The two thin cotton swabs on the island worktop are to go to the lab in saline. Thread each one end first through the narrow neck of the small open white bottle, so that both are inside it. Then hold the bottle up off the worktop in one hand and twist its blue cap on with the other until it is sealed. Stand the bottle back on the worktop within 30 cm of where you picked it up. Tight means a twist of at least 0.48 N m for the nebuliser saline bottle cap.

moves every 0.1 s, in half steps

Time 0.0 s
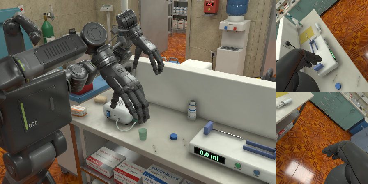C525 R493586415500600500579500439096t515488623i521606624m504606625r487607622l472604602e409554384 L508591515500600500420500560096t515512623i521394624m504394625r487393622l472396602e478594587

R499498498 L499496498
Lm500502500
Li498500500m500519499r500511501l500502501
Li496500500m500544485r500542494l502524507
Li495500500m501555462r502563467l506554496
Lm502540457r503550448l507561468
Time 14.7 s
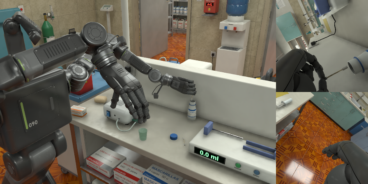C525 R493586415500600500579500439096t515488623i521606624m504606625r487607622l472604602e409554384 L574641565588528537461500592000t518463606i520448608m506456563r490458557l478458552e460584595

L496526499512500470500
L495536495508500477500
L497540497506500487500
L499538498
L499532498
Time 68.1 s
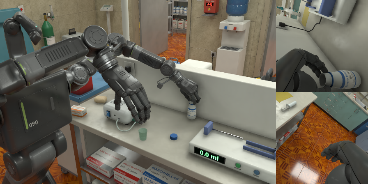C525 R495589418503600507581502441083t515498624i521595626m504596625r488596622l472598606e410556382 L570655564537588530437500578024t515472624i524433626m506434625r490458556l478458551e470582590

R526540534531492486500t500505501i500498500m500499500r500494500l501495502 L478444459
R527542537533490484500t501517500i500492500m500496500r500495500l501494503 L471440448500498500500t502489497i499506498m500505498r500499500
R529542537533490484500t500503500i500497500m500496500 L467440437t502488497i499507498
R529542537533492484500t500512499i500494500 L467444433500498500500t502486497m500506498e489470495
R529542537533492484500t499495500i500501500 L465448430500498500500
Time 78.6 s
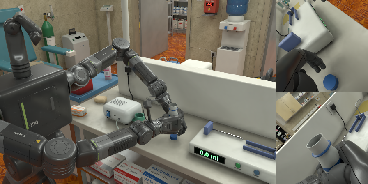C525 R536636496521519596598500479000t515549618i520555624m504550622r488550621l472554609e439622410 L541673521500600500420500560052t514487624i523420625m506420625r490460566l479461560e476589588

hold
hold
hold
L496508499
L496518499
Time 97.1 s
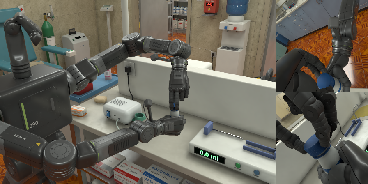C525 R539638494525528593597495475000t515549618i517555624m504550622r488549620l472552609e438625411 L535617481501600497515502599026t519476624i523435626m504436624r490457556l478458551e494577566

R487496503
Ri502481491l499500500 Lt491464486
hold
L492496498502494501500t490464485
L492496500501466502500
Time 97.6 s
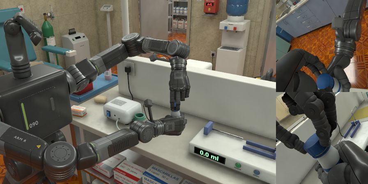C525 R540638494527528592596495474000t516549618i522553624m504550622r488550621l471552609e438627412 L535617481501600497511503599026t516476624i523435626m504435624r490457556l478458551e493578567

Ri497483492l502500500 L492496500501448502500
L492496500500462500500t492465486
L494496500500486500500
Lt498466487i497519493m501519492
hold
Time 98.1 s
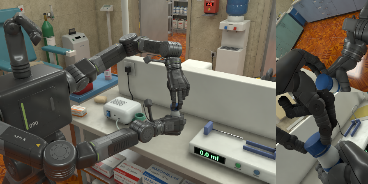C525 R539638494525528593597496475000t515549618i521554624m504550622r488549621l472552609e438625411 L534617481501600497484503599026t509476624i524437625m505433625r490457556l478458551e491578571

hold
hold
Rt503513494i499488495m500498499 Lt500466487
Rt501503499i500497499m500499500r500499500l501500500
Rt500499500i500501500m500501500r500501500l500501500
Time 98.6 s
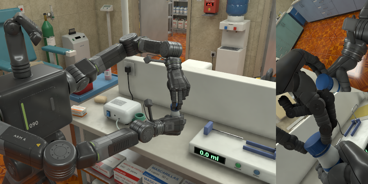C525 R539638494525528593597497475000t516549618i521554624m504550622r488549621l472552609e438625411 L535617481501600497484503599026t509476624i523436625m507433625r490457556l478458551e491578571

Rt500499500i500501500m500502500r500502500l500502500
Rt499498500i500501499m500503500r500503500
Rt499498500i500501499m500503500r500503500l500503500 Lt504465487
Rt499490503i500506500m500509501r500509500l500508500 Lt507465488i498517493
Rt499477505i500514501m500511502r500513500l500519500 Lt510466488
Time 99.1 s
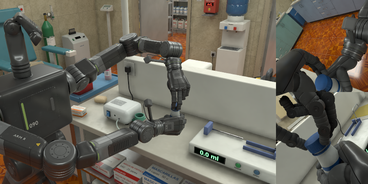C525 R538638494524528593597497476000t516544619i522560624m504555622r488554621l472556609e438624410 L535617481501600497485503599025t502476623i524439625m508433625r490457556l478458551e491578571

Rt499466504i499522500m500516502r500518501l500519501 Lt512467489i498515494
Rt500470503i499521500m500518502r500519501l500519501 Lt513474493i497510496m498516493
Rt500479501i500517500m500519502r499521501l499520499 Lt514476494i497509497m498515494
Rt500491501m500518501r499517500l501515499 Lt513475494
Ri500504500 Li498512496
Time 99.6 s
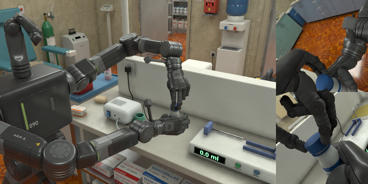C525 R538638494524527593597497476061t515507624i521587625m504579626r488582622l471586610e438624410 L535617481501600497485503599027t508477624i524438625m507433625r490457556l478458551e491578571

hold
hold
hold
R493498494
R488496474
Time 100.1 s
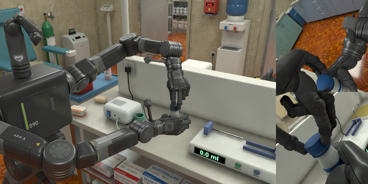C525 R538638494524528593597497476068t515505625i521589625m504588625r487588622l472591609e438624410 L535617481501600497485503599027t512478624i525437625m507435625r490457556l478458551e491578571

R481496447
R474496422
R470498413
R471498417e471472430
R473496431e469500446
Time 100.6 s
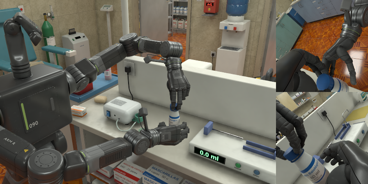C525 R534638478524527593597497476068t515505625i521589625m504588625r487588622l472591609e432620394 L535617481501600497485503599027t512478624i525437625m507435625r490457556l478458551e491578571

R478496451e472524465
R484498467e479524480
R490496483
hold
hold
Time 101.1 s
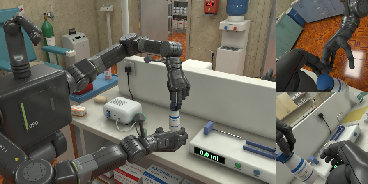C525 R530638468524528593597497476068t515505625i521589625m504588625r487588622l472591609e428624388 L535617481501600497485503599027t512478624i525437625m507435625r490457556l478458551e491578571

Lt505473492i497513495m499512495
hold
L502504515
L509516536502498501500
L519528559
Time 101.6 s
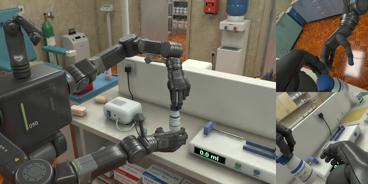C525 R530638468524527593597497476068t515505625i521589625m504588625r487588622l472591609e428624388 L535618483500600497485503599027t513478624i524437625m506435625r490457556l478458551e490581573

L525538575
L528544587499498502500
L530544587
L530544587501498502500
L530544587501498502500
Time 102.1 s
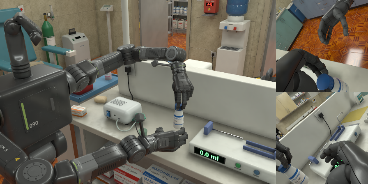C525 R530638468524528593597497476068t515505625i521589625m504588625r487588622l472591609e428624388 L544631506499600497483502598027t514478624i524437625m506435625r490457556l478458551e485595581

L530544587501496502500
L530544587
L528542587502498501500t504472492i497514495m500513495
L528544587502498501500t504471491i497515494m500513494
L524544573501498502500t505468490i497516494m499515494
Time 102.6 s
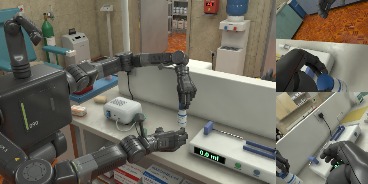C525 R530638468524527593597497476068t515505625i521589625m504588625r487588622l472591609e428624388 L551641526497600498481502598027t514478624i523437625m507435625r490457556l478458551e482604584

L518546555t505467489
L510542532
L503534513t504467489
L498520501
L496506499
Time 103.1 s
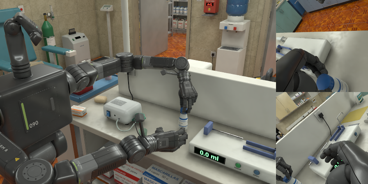C525 R530638468524527593597497476068t515505625i521589625m504588625r487588622l472591609e428624388 L555653536496600498480501598027t514478624i523437625m505435625r490457556l478458551e482605584

hold
hold
hold
Lt502467489
hold
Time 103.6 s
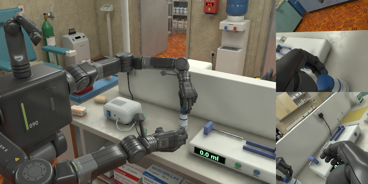C525 R530638468524527593597497476068t515505625i521589625m504588625r487588622l472591609e428624388 L555653536496600498480501598027t514478624i523437625m505435625r490457556l478458551e482605584

hold
Lt503468489
Lt503473492i499513495m501512494
hold
hold
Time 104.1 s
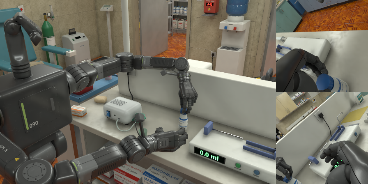C525 R530638468524527593597497476068t515505625i521589625m504588625r487588622l472591609e428624388 L555653536496600498480501598027t512478624i524437625m507435625r490457556l478458551e482605584

Lm499512495
L496500499
L496506499
L496510499
L496508501
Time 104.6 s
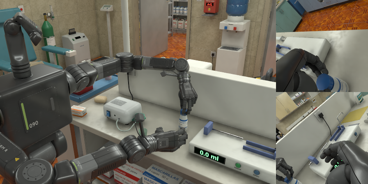C525 R530638468524527593597497476068t515505625i521589625m504588625r487588622l472591609e428624388 L555655536496600498480501598027t512478624i524437625m506435624r490457556l478458551e482605584

L496508501
L496508499
L496508499
L496496501t505469490i497515495m499514494
L498496501t505468489i497516494m499515493
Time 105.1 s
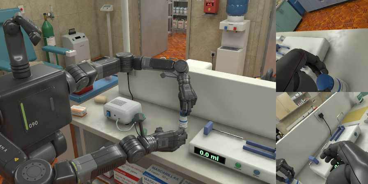C525 R530637468524527593597497476068t515505625i521589625m504588625r487588622l472591609e428624388 L554656536496600498480501598027t512478624i524437625m506435624r490457556l478458551e482605584

hold
Lm500515494
hold
hold
Lt503477494i497512496m500511496
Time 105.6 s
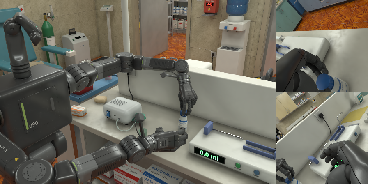C525 R530638468524527593597497476068t515505625i521589625m504588625r487588622l472591609e428624388 L555656536496600498480501598026t513477624i524437625m506435625r490457556l478458551e482605584

Lt501493499i499504499m500503499
Lt500501500i500499500m500499500
Lt500501500i501499500
Lt500501500i500498500m500498500
Lt500501500i500498500m500498500
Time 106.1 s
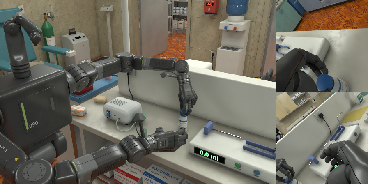C525 R530638468524527593597497476068t515505625i521589625m504588625r487588622l472591609e428624388 L555656536496600498480501598031t513480624i525435625m506433625r490457556l478458551e482605584

Lt500505500i500491500m500493500r500501502l500501501
Lt501505500i499489500m500492500r500502504l500501504
Lt502502500i499492500r501503505l500501503
Lr500501506l501501505
L496492499t501501500i500497500m500497500
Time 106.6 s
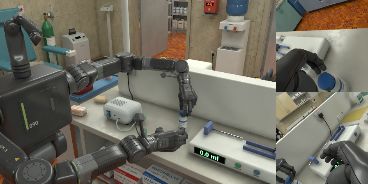C525 R530638468524527593597497476068t515505625i521589625m504588625r487588622l472591609e428624388 L555656536496600498480501598045t514484624i524424625m506424625r490460561l478460555e482605584

L496478499t500502500i500497500m500497500r500499503l500500503
L495462496t500502500r500500502l500500502
L489440489r500500502
L479428478
L467430462r500501501l501500501
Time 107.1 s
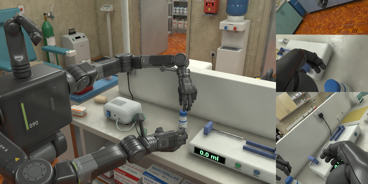C525 R530638468524527593597497476068t515505625i521589625m504588625r487588622l472591609e428624388 L553645534496600498480501598049t515486624i524421625m506421625r490459565l478460558e481606585

L459444452
L461458452l500501501
L469470462
L481482478
hold
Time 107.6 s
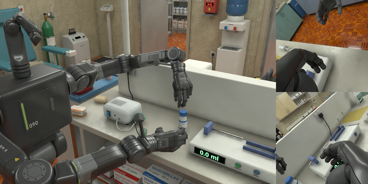C525 R530638468524527593597497476068t515505625i521589625m504588625r487588622l472591609e428624388 L546636525496600498480501598050t515486624i524421625m506421625r490460566l478461560e480608585

Ll501500500
hold
hold
hold
hold
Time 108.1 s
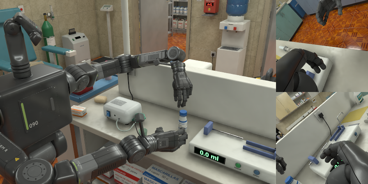C525 R530638468524527593597497476068t515505625i521589625m504588625r487588622l472591609e428624388 L546636524496600498480501598050t515486624i524421625m506421625r490460566l479461560e481608585

L498500499
hold
hold
hold
hold
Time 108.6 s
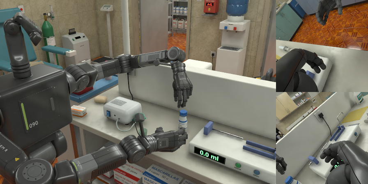C525 R530638468524527593597497476068t515505625i521589625m504588625r487588622l472591609e428624388 L546636524496600498480501598050t515486624i524421625m506421625r490460566l479461560e481608585

hold
hold
hold
hold
hold
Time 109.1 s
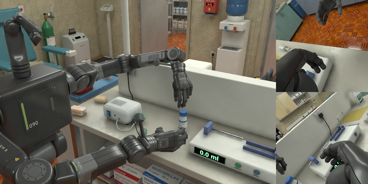C525 R530638468524527593597497476068t515505625i521589625m504588625r487588622l472591609e428624388 L546636524496600498480501598050t515486624i524421625m506421625r490460566l479461560e481608585

hold
hold
hold
hold
hold
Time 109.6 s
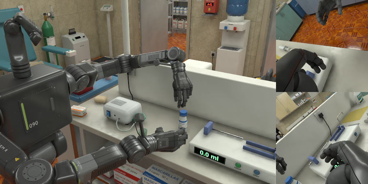C525 R530638468524527593597497476068t515505625i521589625m504588625r487588622l472591609e428624388 L546636524496600498480501598050t515486624i524421625m506421625r490460566l479461560e481608585

hold
hold
hold
hold
hold
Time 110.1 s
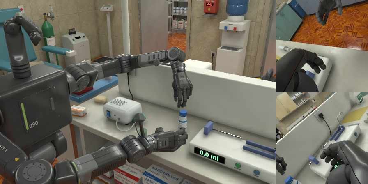C525 R530638468524527593597497476068t515505625i521589625m504588625r487588622l472591609e428624388 L546636524496600498480501598050t515486624i524421625m506421625r490460566l479461560e481608585

done
